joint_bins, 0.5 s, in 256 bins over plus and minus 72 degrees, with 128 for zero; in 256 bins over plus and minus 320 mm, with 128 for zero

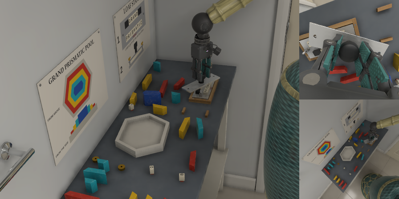R joints 144 36 32 118 -57 -58 58, 644 -206 977, 0 0 -100, 14 99 0, 37. Torso joints 562. Base. Camera -259 1017 1791, 60 -60 -52, -73 -68 -5

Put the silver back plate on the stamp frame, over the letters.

120 140 131 122 118 120 70 60 128 128 128 128
